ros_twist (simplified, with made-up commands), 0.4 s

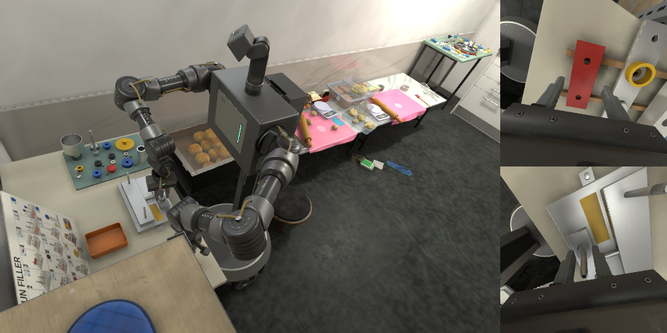R 418 5 73, 0 -2 -100, 99 -17 0, 30. L 443 290 54, 0 0 -100, 97 24 0, 67. Base. Camera 684 779 1118, -48 -52 -71, -83 53 17

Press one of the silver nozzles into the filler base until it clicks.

right_twist: {linear: {x: -0.001, y: -0.001, z: 0.017}, angular: {x: 0.00, y: 0.00, z: 0.00}}
right_gripper: {position: 0.030}
left_twist: {linear: {x: 0.000, y: 0.001, z: 0.000}, angular: {x: 0.00, y: 0.00, z: 0.00}}
left_gripper: {position: 0.067}
cmd_vel: {linear: {x: 0.000, y: 0.000}, angular: {z: 0.000}}
